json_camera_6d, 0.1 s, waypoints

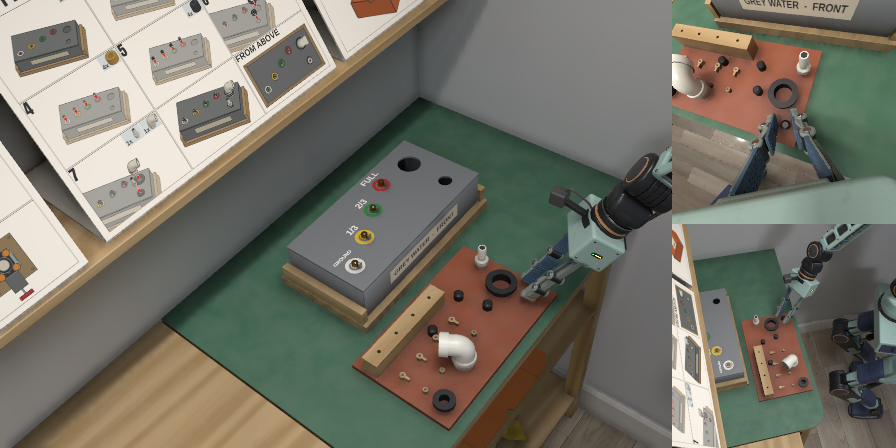R 332 98 1304, -44 56 70, 17 -72 67, 24. Base. Camera 1871, -10 -69 -71
{"arm": {"position": [0.332, 0.098, 1.304], "rotation": [-0.882, -0.416, -0.223, 0.169, -0.719, 0.674], "gripper": 0.024}, "base": [0.000, 0.000, 0.000]}

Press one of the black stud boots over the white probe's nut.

{"arm": {"position": [0.332, 0.099, 1.305], "rotation": [-0.878, -0.421, -0.226, 0.170, -0.717, 0.676], "gripper": 0.024}, "base": [0.000, 0.000, 0.000]}
